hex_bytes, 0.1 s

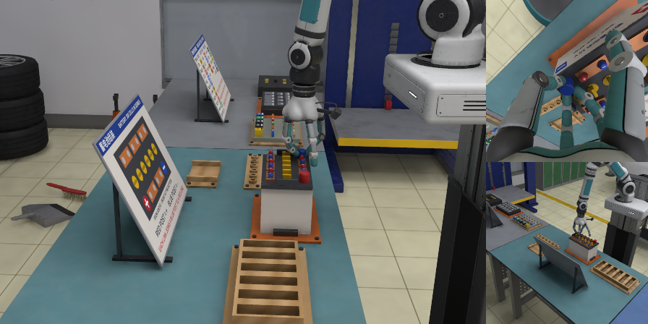R 160 523 1526, 0 100 0, -100 0 5, 18, tips 0 -17 146, 89 -28 145, 10 14 146, -10 13 146, -92 -30 144. Base. Camera 684, 0 34 94, 100 -1 0

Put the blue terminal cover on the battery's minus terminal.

800800800800800800FA88007CF82480080080080D82781A7EF828824800800800800800800
